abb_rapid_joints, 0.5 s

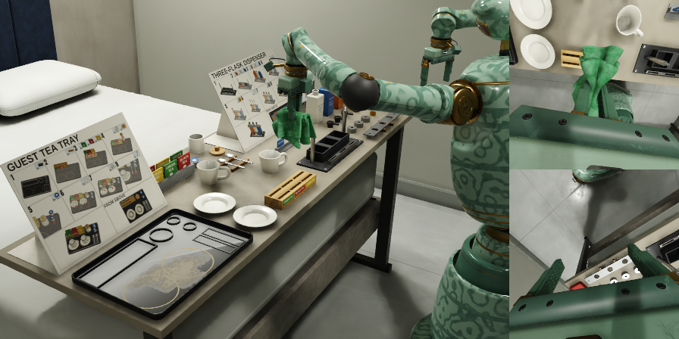R joints 128 37 -98 113 -104 108 -140, 450 -135 233, 1 0 -100, 0 100 0, 110. L joints 0 105 25 96 148 -122 70, 433 510 254, 1 0 -100, 28 -96 0, 15. Torso joints 227. Base. Camera -886 1597 903, 73 -52 -44, -58 -81 0
T_ROB_R: MoveAbsJ [128.4,36.7,-98.1,112.7,-103.5,108.0,-140.1], vmax, fine, tool0;
T_ROB_R: g_MoveTo 110.0;
T_ROB_L: MoveAbsJ [-0.3,104.7,25.1,95.7,147.6,-122.4,70.3], vmax, fine, tool0;
T_ROB_L: g_MoveTo 14.6;
Set_torso [227.2];
Set_base [0.0,0.0,0.0];

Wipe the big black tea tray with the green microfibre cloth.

T_ROB_R: MoveAbsJ [126.5,36.4,-98.9,111.7,-104.1,107.0,-140.5], vmax, fine, tool0;
T_ROB_L: MoveAbsJ [3.3,112.5,11.6,94.7,146.9,-108.6,59.7], vmax, fine, tool0;
T_ROB_L: g_MoveTo 7.2;
Set_torso [242.6];
